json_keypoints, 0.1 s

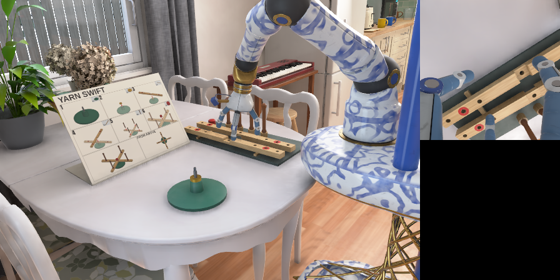R 466 75 87, 18 3 -98, 41 -91 4, 113, tips 0 -36 146, 68 39 147, -68 39 146. Base. Camera -166 961 499, 60 -71 -37, -78 -63 -6
{"arm": {"points": [444.4, 70.6, 205.3, 438.5, 135.4, 84.5, 493.0, 13.9, 90.1], "thumb": [0.0, -36.4, 145.9], "index": [68.3, 39.1, 147.2], "middle": [-68.2, 39.5, 146.3]}, "base": [0.0, 0.0, 0.000]}

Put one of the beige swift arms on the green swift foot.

{"arm": {"points": [460.7, 59.8, 201.5, 458.5, 126.1, 81.2, 494.1, -2.7, 83.8], "index": [68.2, 39.1, 147.3], "middle": [-68.3, 39.5, 146.2]}}
